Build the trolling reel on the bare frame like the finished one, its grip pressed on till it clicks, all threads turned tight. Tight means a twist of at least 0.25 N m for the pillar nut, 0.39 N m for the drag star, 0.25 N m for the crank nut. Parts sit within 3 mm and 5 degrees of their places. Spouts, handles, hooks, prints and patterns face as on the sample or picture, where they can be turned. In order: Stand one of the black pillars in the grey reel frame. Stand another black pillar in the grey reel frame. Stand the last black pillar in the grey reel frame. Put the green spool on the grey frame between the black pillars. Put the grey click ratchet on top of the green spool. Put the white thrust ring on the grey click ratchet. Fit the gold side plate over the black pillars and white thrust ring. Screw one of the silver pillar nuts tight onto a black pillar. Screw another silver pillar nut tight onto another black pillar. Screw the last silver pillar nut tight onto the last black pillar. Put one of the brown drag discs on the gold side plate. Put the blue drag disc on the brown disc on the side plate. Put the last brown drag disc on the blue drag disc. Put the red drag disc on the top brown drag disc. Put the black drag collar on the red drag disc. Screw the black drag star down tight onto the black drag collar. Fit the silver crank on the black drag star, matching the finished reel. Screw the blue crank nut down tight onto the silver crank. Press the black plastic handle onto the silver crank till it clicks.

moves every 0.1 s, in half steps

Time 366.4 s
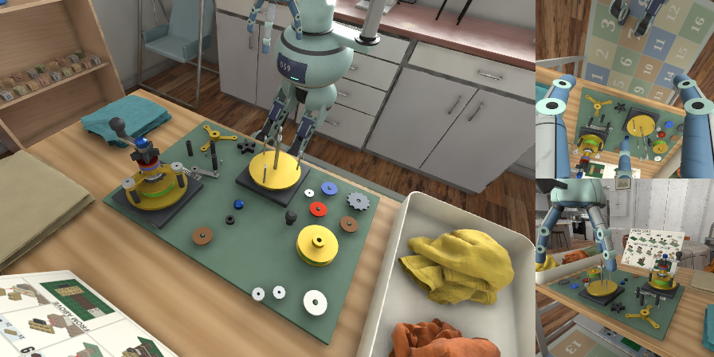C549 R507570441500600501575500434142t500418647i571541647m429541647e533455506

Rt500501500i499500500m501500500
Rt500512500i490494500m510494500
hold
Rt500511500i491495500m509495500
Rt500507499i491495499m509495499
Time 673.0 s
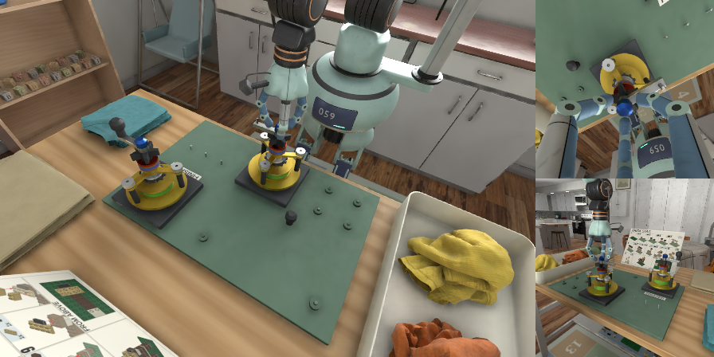C549 R513591370500600500491500600038t500473646i523513647m477514646e548462415

R500500500500386502500
R500500500500386502500
R500500500500384500500
R500500500500386500500
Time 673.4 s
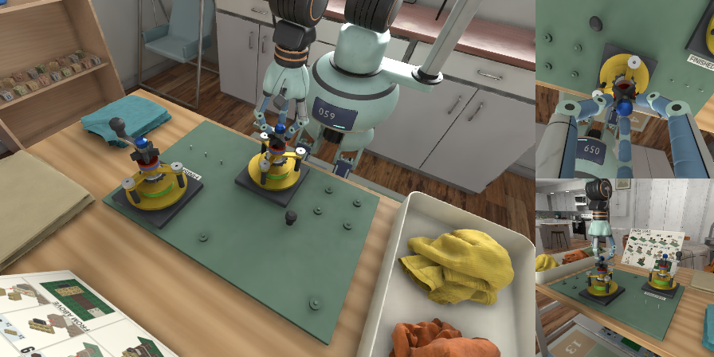C549 R513591370500600500418500558038t500473646i523513647m477514646e548462415

R500500500500384500500
R500500500502386500500
R500500500502386500500
R500500500500386500500
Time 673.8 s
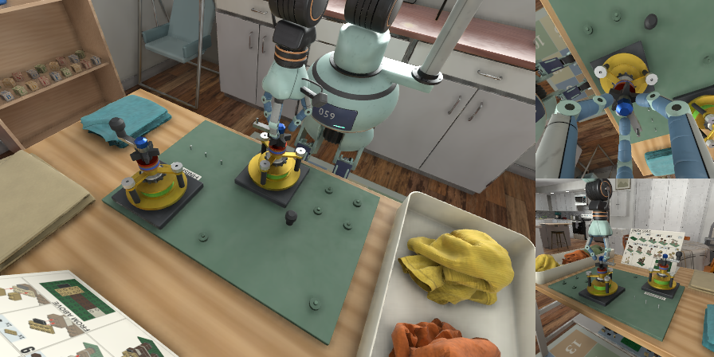C549 R513591370500600500403500475038t500473646i523513647m477514646e548462415

R500500500500386500500
R500500500500386500500
R500500500500386500500
R500500500500390500500t500508500i496498500m507496500
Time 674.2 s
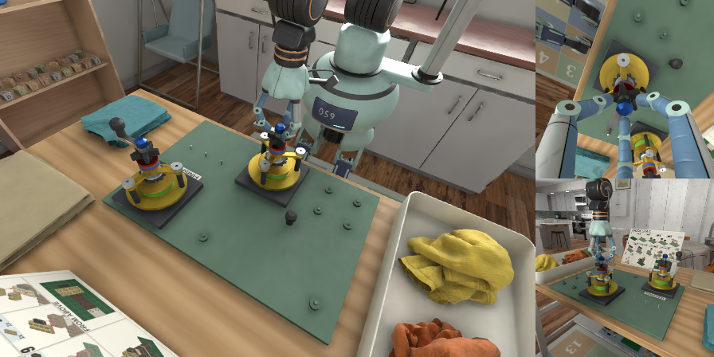C549 R513591370500600500457500410038t500473646i523513647m477514646e548462415

R500500500502408500500t500510500m508495500
R500500500502434500500t500504500i496498500m504498500
R500502500500464500500t500504500i496497500m504497500
Ri496497500
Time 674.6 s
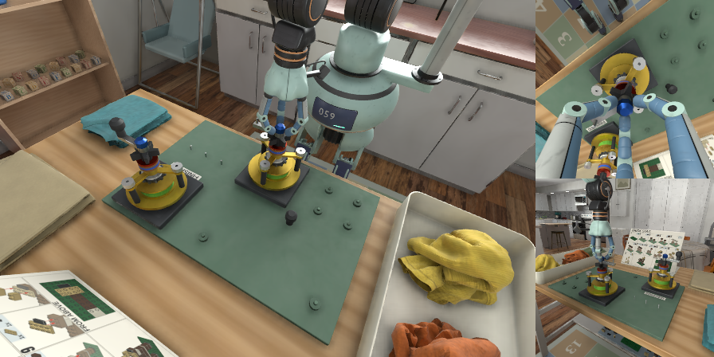C549 R513592370500600500496500400025t500480646i519511647m483510647e548462415

Rt500503500i496497500
R500500500500510500500t500508497i490494495m511494495
R500500500500534500500t500516492i480489488m521488487
R500502500500564500500t500516491i480489487
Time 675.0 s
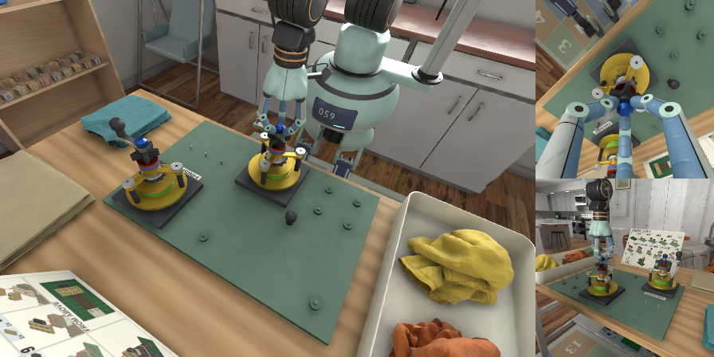C549 R513592370500600500478500402019t500483646i516508646m486509646e548462415

R500500500500592500500t500512494i484492491m516490490
R500500500500606500500t500512494i484492491
R500500500500612500500t500514493i482491490m518488489
R500498500498614500500t500516492i480490488m520487487
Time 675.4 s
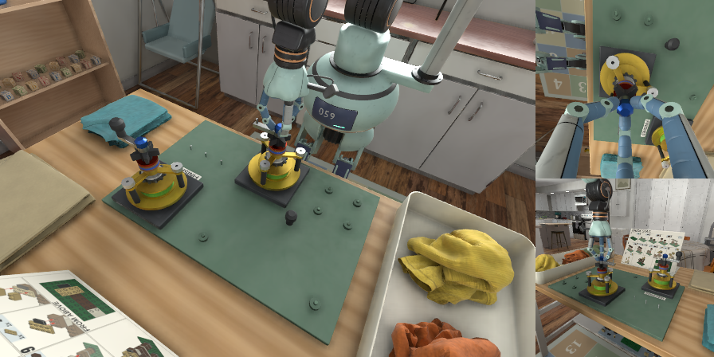C549 R513592370500600500414500448019t500483646i516508646m486509646e548462414

R500500500498616500500
R500500500500614500500
R500500500500614500500
R498500500500616500500
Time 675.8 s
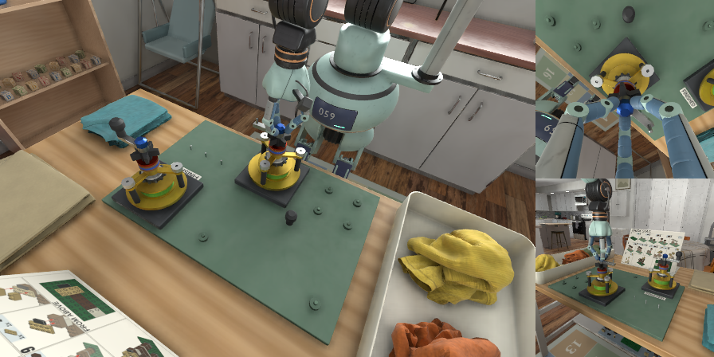C549 R513592370500600500405500532019t500483646i516508646m486508646e548462415

R498498500500616500500
R498498500500614500500
R498500500498614500500
R498500500498614500500
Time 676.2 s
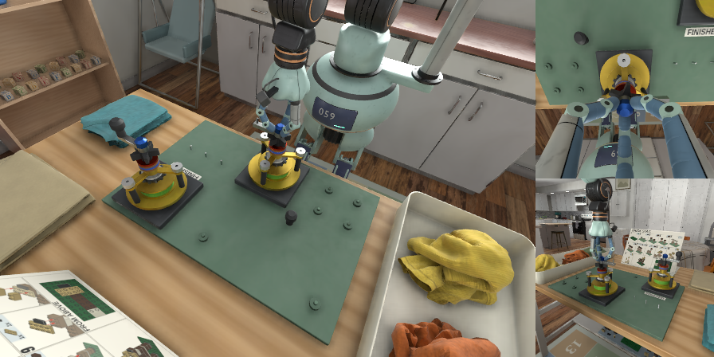C549 R513592370500600500462500593018t500483646i515508645m485508646e548462414

R498498500500616500500
R498498500500612500500
R498498500500592500500
R498498502500568500500t500511495i487493493m513491492
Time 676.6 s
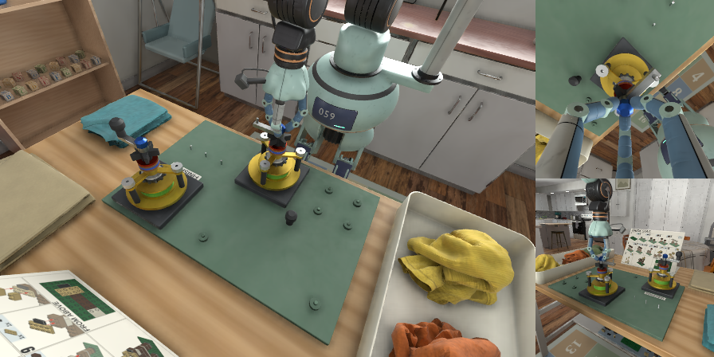C549 R513592370500600500536500593019t500483646i516508645m486509646e548462415

R498498500500534500500t500503499i497498499m503497499
R500496500t500498500i501501500m499500500
Rt500496500i503502500m497501500
Rt500495500i504503500m495502500
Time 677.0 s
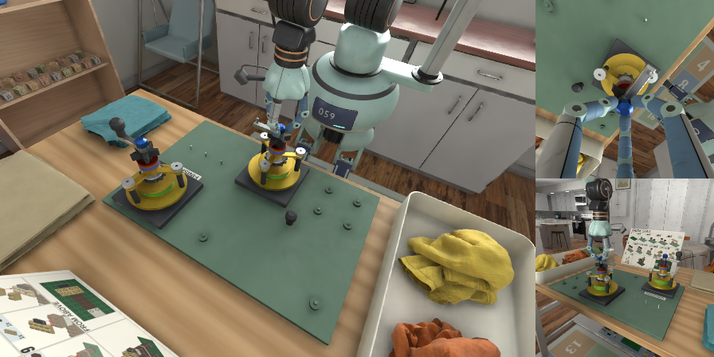C549 R513591370500600500545500589024t500480646i518509646m483510647e548462415

Rt500494500i505504500m494503500
Rt500496500i503503500
R500500500500492500500m498501500
R500500500500468500500
